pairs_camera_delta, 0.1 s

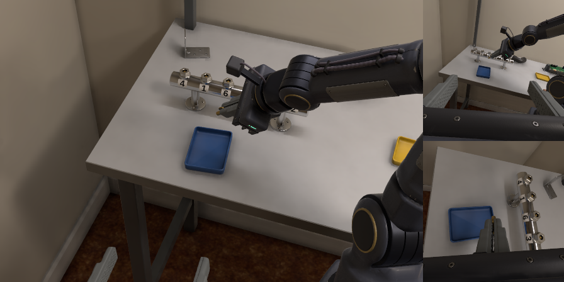R 31 -59 1112, -52 14 84, 29 -90 33, 2. L -69 153 729, 21 -58 79, 97 7 -21, 110. Camera 894, 2 -68 -73

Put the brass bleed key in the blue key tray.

R: position x=-9 y=+9 z=+3 rotation rx=+0.8 ry=-1.2 rz=+3.3 grip=-2 | L: position x=+0 y=+0 z=+0
